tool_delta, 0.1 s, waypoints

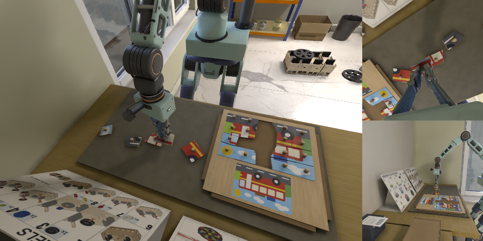R -96 485 325, 0 100 -2, -83 1 55, 11. Base. Camera 576, -6 78 62, 100 7 0

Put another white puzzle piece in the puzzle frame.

R473456500499498503489 B501500500
